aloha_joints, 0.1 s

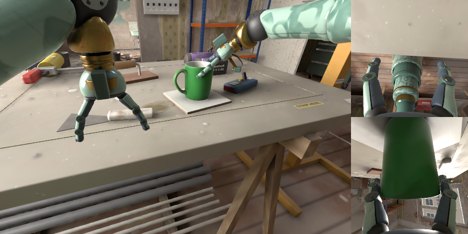R joints 67 43 -58 49 116 -65 -166, 549 -239 85, 34 69 -64, -90 44 -1, 83, tips 0 -51 96, 0 49 97. L joints 51 13 -56 104 48 -115 158, 356 -3 58, 0 0 -100, 0 -100 0, 83, tips 0 50 96, 0 -49 97. Torso joints 336. Head -18 30. Camera 122 -29 208, 82 -27 -50, -31 -95 0
[0.882, 0.225, -0.973, 1.818, 0.838, -2.014, 2.752, 1.00, 0.000, 0.050, 0.096, 0.000, -0.049, 0.097, 1.170, 0.754, -1.021, 0.854, 2.023, -1.143, -2.903, 1.00, 0.000, -0.051, 0.096, 0.000, 0.049, 0.097, 0.336, -0.313, 0.524]

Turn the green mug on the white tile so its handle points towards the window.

[0.882, 0.224, -0.973, 1.819, 0.838, -2.014, 2.752, 1.00, 0.000, 0.050, 0.096, 0.000, -0.049, 0.097, 1.188, 0.801, -1.019, 0.892, 2.015, -1.180, -2.869, 1.00, 0.000, -0.050, 0.096, 0.000, 0.049, 0.097, 0.336, -0.312, 0.524]
